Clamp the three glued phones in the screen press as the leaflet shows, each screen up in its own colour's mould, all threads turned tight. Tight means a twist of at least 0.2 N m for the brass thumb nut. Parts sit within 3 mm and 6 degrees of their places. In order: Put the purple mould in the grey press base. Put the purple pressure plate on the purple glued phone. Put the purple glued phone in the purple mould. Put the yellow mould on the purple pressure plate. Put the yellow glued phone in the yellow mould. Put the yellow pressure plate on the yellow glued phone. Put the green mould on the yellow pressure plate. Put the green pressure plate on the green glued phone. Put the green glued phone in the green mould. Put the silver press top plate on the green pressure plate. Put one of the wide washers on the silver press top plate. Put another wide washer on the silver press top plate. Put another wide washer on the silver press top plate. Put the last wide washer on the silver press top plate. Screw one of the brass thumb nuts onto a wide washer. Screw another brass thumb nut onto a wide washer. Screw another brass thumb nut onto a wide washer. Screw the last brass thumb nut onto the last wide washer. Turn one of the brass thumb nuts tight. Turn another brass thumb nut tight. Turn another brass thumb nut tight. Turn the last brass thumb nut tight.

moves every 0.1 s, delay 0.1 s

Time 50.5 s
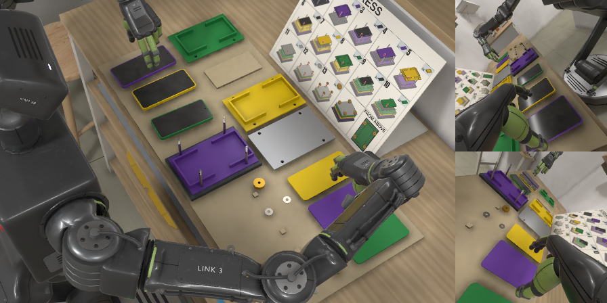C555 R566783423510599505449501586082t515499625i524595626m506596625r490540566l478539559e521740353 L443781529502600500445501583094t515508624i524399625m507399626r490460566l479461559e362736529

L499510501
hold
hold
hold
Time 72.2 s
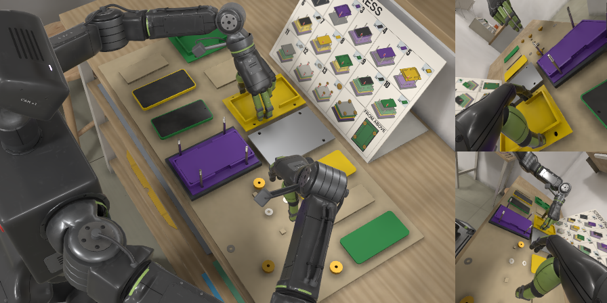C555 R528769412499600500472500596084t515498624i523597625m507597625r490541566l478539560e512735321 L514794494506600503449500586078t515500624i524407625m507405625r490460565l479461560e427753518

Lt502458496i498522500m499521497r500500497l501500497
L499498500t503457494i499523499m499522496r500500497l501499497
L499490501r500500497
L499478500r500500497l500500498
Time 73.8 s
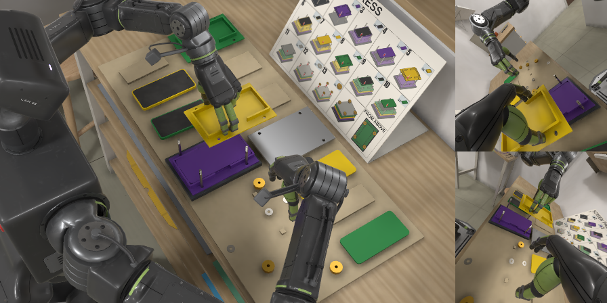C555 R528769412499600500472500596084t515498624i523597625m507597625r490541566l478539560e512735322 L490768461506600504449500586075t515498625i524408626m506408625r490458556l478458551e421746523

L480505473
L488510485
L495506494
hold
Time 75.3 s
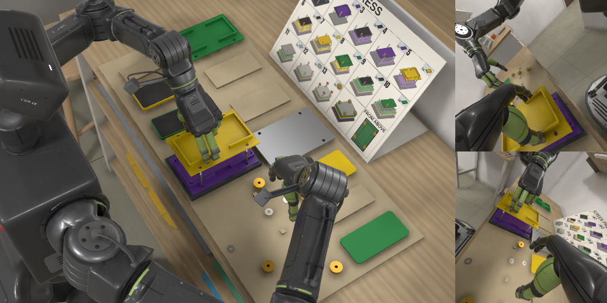C555 R528769412499600500472499596084t515498624i523597625m507597625r490541566l478539560e512735322 L482773448507600503449501586075t515498625i524408626m506408625r490457556l478458551e422748522

L499501500
L498501500
L498501500
L499501500
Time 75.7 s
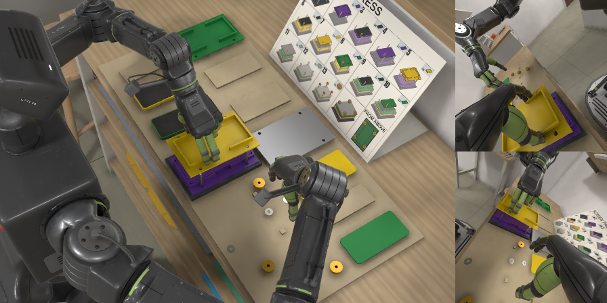C555 R528769412499600500472500596084t515498624i523597625m507597625r490541566l478539560e512735322 L482774448507600503449501586075t515498625i524408626m506408626r490457556l478458551e422749522

L499501500
hold
hold
hold
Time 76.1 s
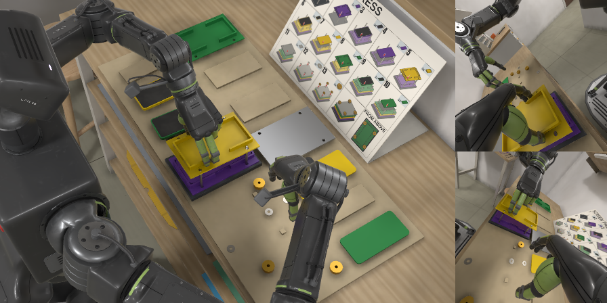C555 R528769412499600500472500596084t515498624i523597625m507597625r490541566l478539560e512735322 L482775448507600503449501586075t515498625i524408626m506408626r490457556l478458551e421749522

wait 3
L499500501500500499500
L499502501
L499504501501500499500
L499505501
L499506501
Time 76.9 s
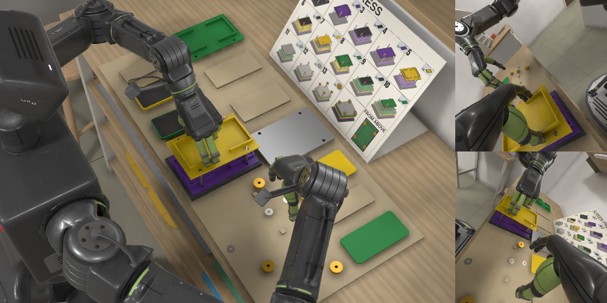C555 R528769412499600500472499596084t515498624i523597625m507597625r490541566l478539560e512735322 L482776448508600504449500586075t515498625i524408626m506408626r490457556l478458551e421750522

L499506500
L499504500
hold
hold
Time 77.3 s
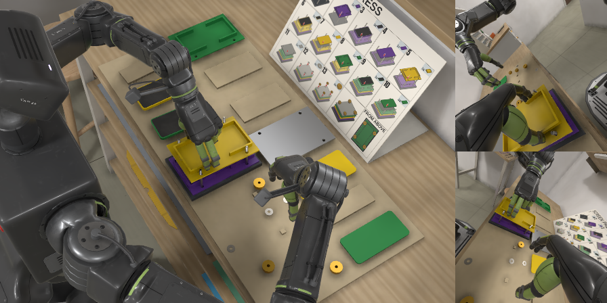C555 R528769412499600500472500596084t515498624i523597625m507597625r490541566l478539560e512735322 L482779448508600504449500586075t515498625i524408626m507408626r490457556l478458551e420752522

hold
L499501501500500499500
L499506500
L499511500
L499513500
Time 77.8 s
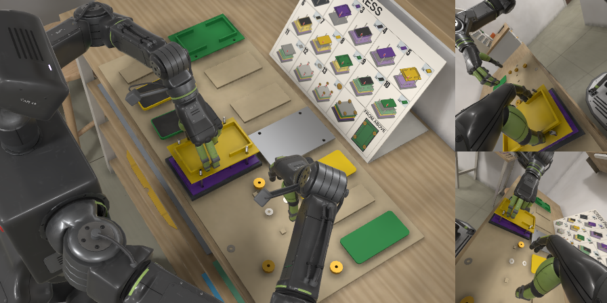C555 R528769412499600500472499596084t515498624i523597625m507597625r490541566l478539560e512735322 L482781448508600504448501586075t515498625i524408626m507408626r490457556l478458551e419753522

L499511501501500499500
L499507501
L498503500500500498500t503458494i497523499m500522496
L499501500
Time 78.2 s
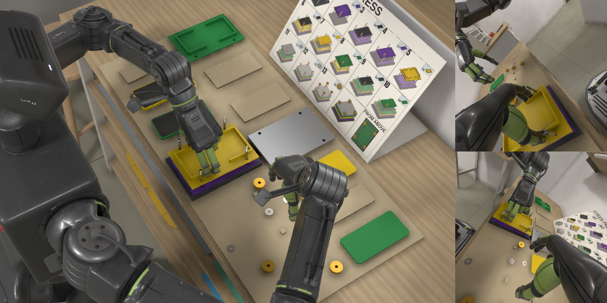C555 R528769412499600500472500596084t515498624i523597625m507597625r490541566l478539560e512735322 L482786448508600505448500586075t515498625i524408626m507408626r490457556l478458551e418755522

L499500500501500499500
L499500500
hold
hold
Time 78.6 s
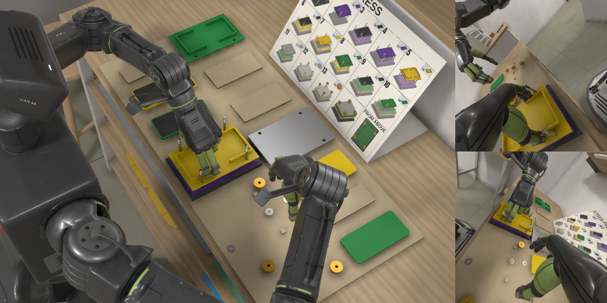C555 R528769412499600500472500596084t515498624i523597625m507597625r490541566l478539560e512735322 L482787448510599505449501586075t515498625i523408626m507408626r490457556l478458551e418756522

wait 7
Ri500499500m500499500 L499500500t500478500i499512501m500511499
Lt501500500i500501500m500501500
Lt500502500i500498500m500498500
Lt500503500i500496500m500496500
L498499501t500503500i500496500m500496500
hold
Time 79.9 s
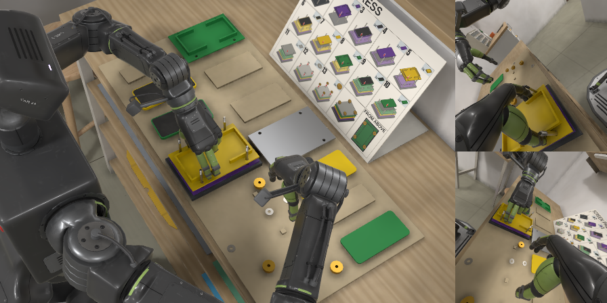C555 R528769412499600500472500596083t515498624i523596625m507596625r490541566l478539560e512735322 L482788448510599505448501586081t516501625i523405626m507405626r490457556l478458551e418756522

Lt500501500i500498500m500497500r500501502l500501502
Lt500501500i500498500r500502506l500501503
R502499504500499499500 L499494500t500502500r500501504l501503504
R506501509500498499500 L499484500r500503504l501501505
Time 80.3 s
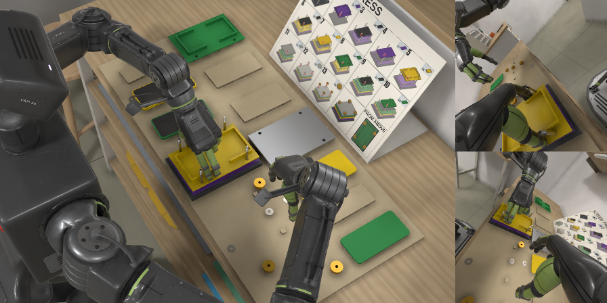C555 R528769412499600500472500596083t515498624i523596625m507596625r490541566l478539560e512735322 L482788448510599505448501586087t515504625i524401626m507401626r490458559l478459553e417756522

R512504517500496498500 L498471500r500502504
R519506524501494497500 L498459502l500500503
R523507530501492497500 L494462513
R526508533501492496500 L487476530499500501500r500499502l500500501
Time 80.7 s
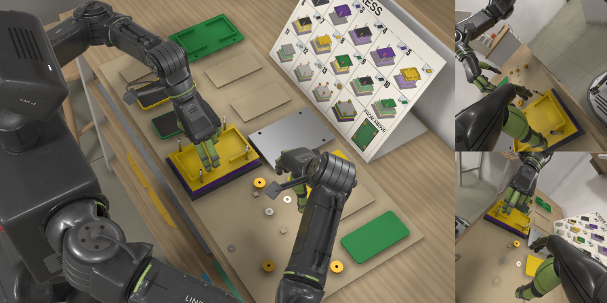C555 R534771419502600501467500594083t515498624i523596625m507596625r490541566l478539560e516737330 L482776449510599505448501586089t516505625i524401626m507401626r490461564l479461558e420750522

R526508534502492496500 L481492543498500502500
R526508535502491496500 L479503548498500503500
R524510532502491496500 L480508548499500503500
R522513528502493496500e503500539 L481509547499500503500
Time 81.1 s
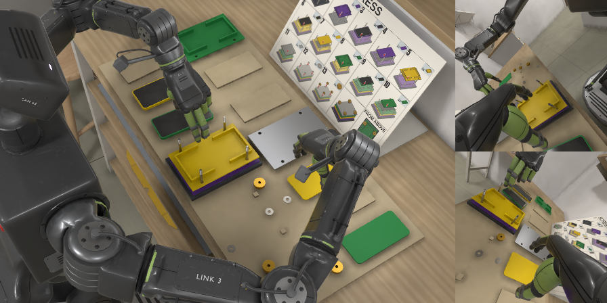C555 R546775434506600503454500589083t515498624i523596625m507596625r490541566l478539560e521740349 L475771465508600503448501586089t515505625i524401626m507401626r490460566l478461559e405747529

R517514519501495497500 L480510547e458492506
R509514509 L480510547499500502500
R502511503 L480509547499500503500
R499505500501500499500 L481509546499501503500
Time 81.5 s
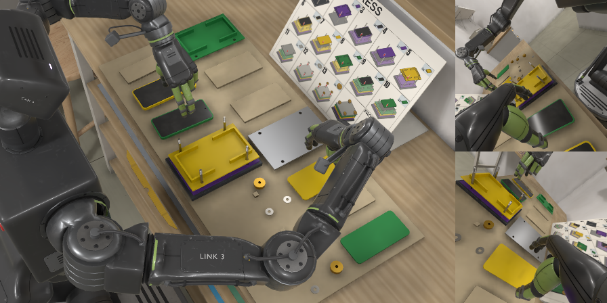C555 R554782443509599505447500585083t515498624i523596625m507596625r490541566l478539560e522740362 L467776487504600502448501586089t515505625i524401626m507401626r490460566l478461559e386744532

L482506544499501502500
L483502540500500502500
L488504529500500502500
L495512513
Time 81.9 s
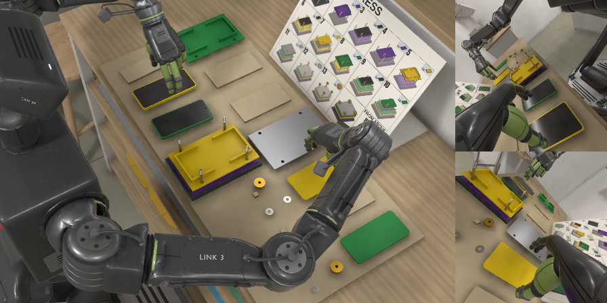C555 R554783444509599506447500585083t515498624i523596625m507596625r490541566l478539560e521741362 L459779506501600500449501586089t515505625i524401626m507401626r490460566l478461559e375742531

L499514502
L500507498
hold
hold
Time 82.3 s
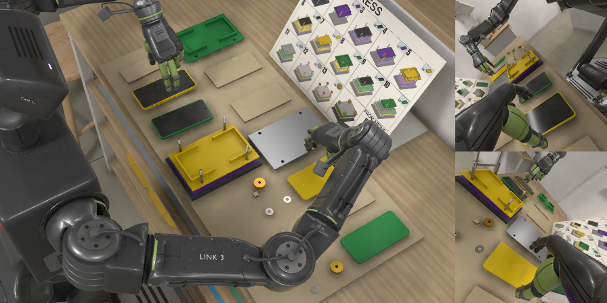C555 R554783444510599506447500585083t515498624i523596625m507596625r490541566l478539560e521741362 L457784510500600500449500586089t515505625i524401626m507401626r490460566l478461559e374743531

hold
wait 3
R500499498 L501499498
hold
R500499498
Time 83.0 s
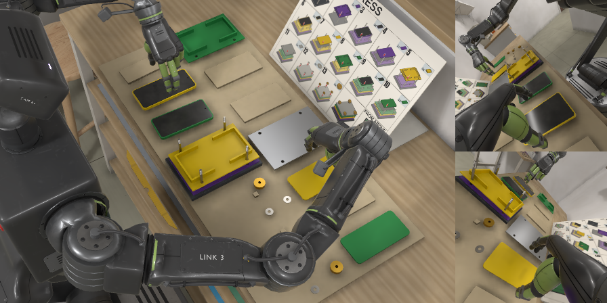C555 R554783444510599506447500585083t515498624i523596625m507596625r490541566l478539560e521741362 L457784510500600500449500586089t515505625i524401626m507401626r490460566l478461559e374743531

hold
hold
R499507498 L499506499t500497500i500503500m499503500
R499515498 L499514499t500493502i500504501r500500499
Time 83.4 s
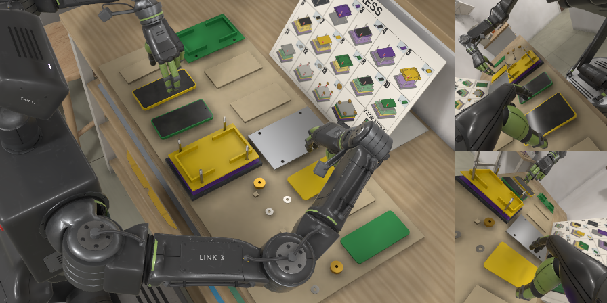C555 R554784443510599506447500585083t515498624i523596625m507596625r490541566l478539560e521741362 L458784510500600500449500586089t516505625i524401626m507401626r490460566l478461559e374743531

R499521498 L499520499t499498500i500502500r499500500
R499522498 L499521499501500500500t500491501i500504501m500504500r500500499
R499518499500499500500 L499517498t500478500i499511501m500511499r500500497l501500497
R499512499 L499512498t500503500i500499500m500501500r500500501l501500500
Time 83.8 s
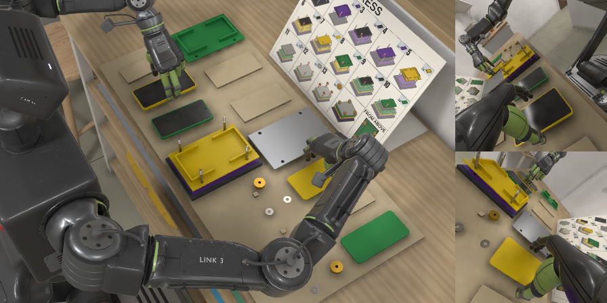C555 R554792443510599506447500585083t515498624i523596625m507596625r490541566l478539560e521746362 L457792510500600500449500586079t515499626i524405626m506405626r490460565l478461559e374745530

R499506499 L500506499t500499500i500501500m500503500r500500499l500500499
Lt500511497i501495498m500494500r500500502l500500502
Lt500507499i500497499m500498500r500500501l500500501
Lt500499500i500501500m500501500r500500499l500500499
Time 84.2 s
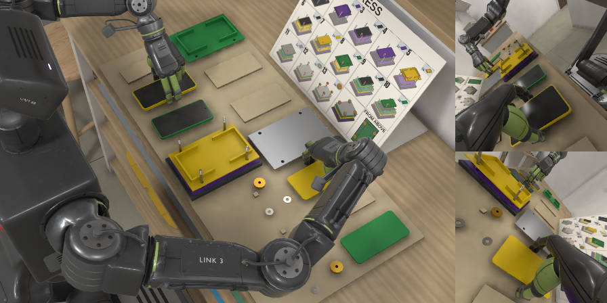C555 R554796443509599506446500584083t515498624i524595625m507596625r490541566l478539560e520747362 L457795509500600500449500586077t515499625i524406626m506406626r490460565l479461559e374746530

Rt500506500i500494500m500494500 Lt500497499i500506500m500506500r500500501l500500501
Rt500504500i500498500m500498500 Lt500494499i500511500m500510500r500500501l500500501
Rt500517501i500491501m500492500r500500499l501500498 Lt500495499m500500499
Rt501532497i499483500m499484498r500500497 Lt500502500i500499500m500500499
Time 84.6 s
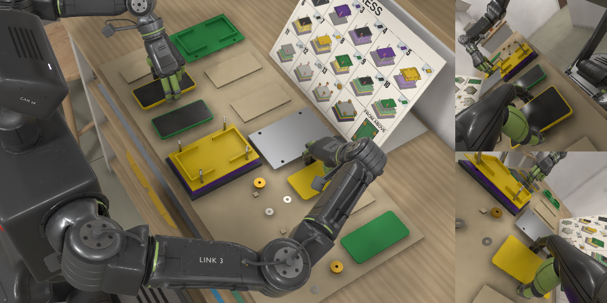C555 R553795443509599506446500584076t515502624i523593625m507592625r490541566l478539560e520747362 L457795509500600500449500586070t515497625i524413626m506413626r490460566l478461560e374746530

Rt503543492i499476499m499478497l501500497 Lt500486500i500504500m500507499r500500499l501500499
Rr500500497 Lt502469497i499513499m500516498r500500497l501500497
R500499499t503540491i499476498m500477496r500500497l501500498 L499497499t503458493i498521498m500520496
R499491498t503539491i499477498m500478496r500500497l500500498 L499489499m500520496r500500497l501500497
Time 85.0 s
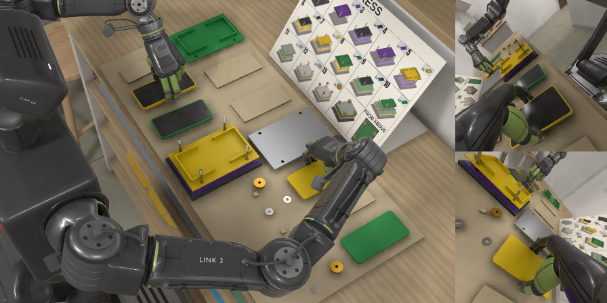C555 R554795443509599506447500584066t515509625i524589626m506589625r490540562l479539556e520747362 L457795509500600500449500586066t515494625i524413625m506413625r490460564l479461558e374746530

R499481498t502536492i499479498m500479496r500500497l500500498 L500478499t502458491i499523497m499523495r500500497
R500467499t501529495i499484499m499484497l500500498 L500465498r500500497l500500498
R499457498500501500500t501522498i499489500m499489499r500501497l500501498e504478500 L500456497r500500497l500500498e505486505
R494454493499502501500t501518499i499492500m500491500l500501498e504477492 L504454489499500500500t502459492i498521498m500521496r500500497l500500498
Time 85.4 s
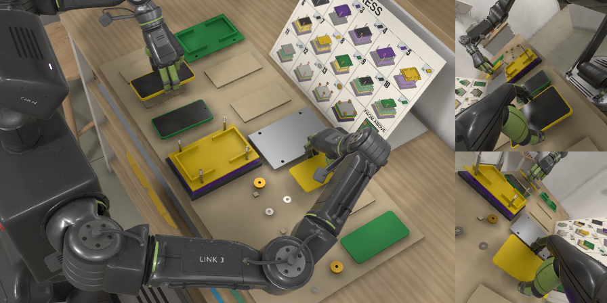C555 R554785443509599506447500585066t515507624i524588625m506588625r490540559l479539554e521744362 L458784509500600501449500586066t515494625i524414625m506414625r490460561l479461555e374744531

R489456486499503501500t501515499i499493500m500493500l500501498e503480484 L510458479t502462493i498519498m500519496r500499497l500499498
R481469475499506502500t501514499i499494500r499501499 L517473467498500500500t502465495i499518499m500518497l500499498
R473484466498509504500t501521499i499491500m500490499l500501499 L522488459t502468496i499517499m500517497
R469494461498510504500t501524498i499489500m500488498r500501499 L525496455498500500500t502469496i499516499m500516497r499499499l500499499
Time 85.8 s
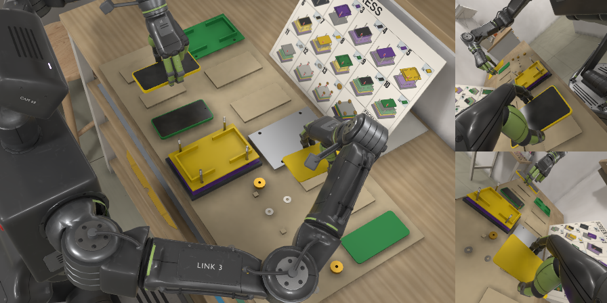C555 R547770435508600503453501588067t515506624i523588625m506588625r490542557l478541551e522736353 L463770499500600498449502586066t515495625i524414625m506414625r490459557l479460552e381741532

R469497461499510504500t501525498i499488500r500501499 L525498455497500500500t501470497i499515499l500499499
R469499463499510504500t501528497i499486500m499485498 L524499455497500500500r500499499l500499499
R471500466499509504500i499486499 L524498455497500499500r500498499
R478500474499507504500m500486498 L524498455497499499500t502468496i498516499m499516497
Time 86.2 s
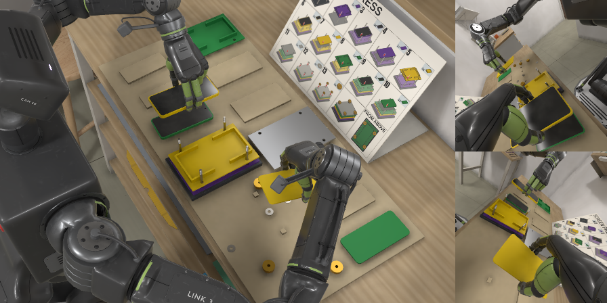C555 R535769420504600501466500594067t515507624i523588625m506588625r490543556l478541551e517737331 L473770481499600495449504586066t515495625i524414625m507414625r490459557l478459551e397745531

R484499482499505503500 L524499455t503464495i498518499m499518497e539505489
R492499491 L523500457498500499500t503462494i498518498m499519496e538502487
Rt501526497i499488500m500487498 L522503459497500499500i499519498e534504486
L516513470
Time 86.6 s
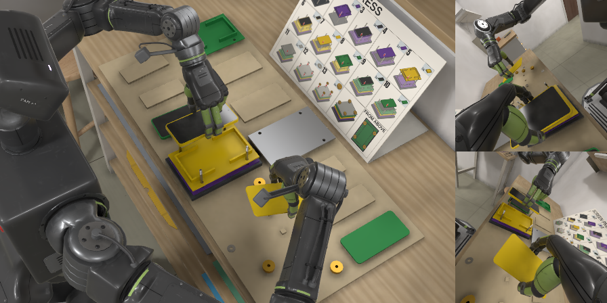C555 R528769412500600500473500596066t515506624i523587625m507588625r490543556l478541551e512736321 L485770459500600491449508585066t515495625i523414626m506414625r490457556l478458551e414747526

L509523482499500499500
Rt501525498 L503524493499500499500i499518498
L499519499t502463494
L498511501
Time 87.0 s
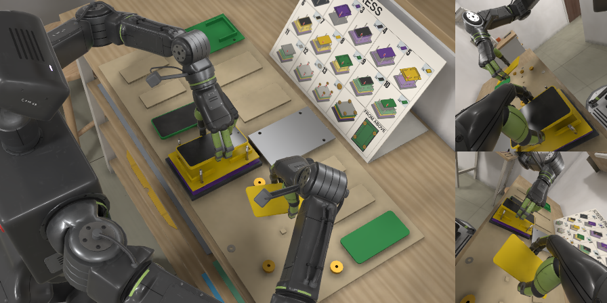C555 R528769412500600500473500596067t515506625i523587625m507588625r490543556l478541551e512736321 L489779452501599490449509585066t515495625i524414626m506414625r490457556l478458551e421752522

Rt501526497
Rt501528497
Lt502465495i499517499m500517497
Lt502466496i499516499
Lt502467496m500516497
hold
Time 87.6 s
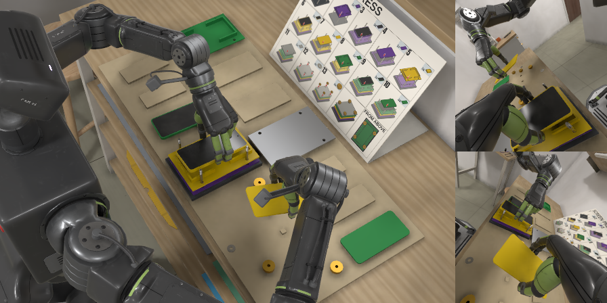C555 R528769412500600500473500596066t515506625i523587625m507588625r490543556l478541551e512736321 L489782452501599489449509585066t515495625i524414626m506414625r490457556l478458551e420754521

Lt502464494i499518498m499518496
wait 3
Lt502466496i498516499m500516497
R498498501 Lt502468496i499515499
L498499501t502469497m500515498
Lt502470497i499514499
hold
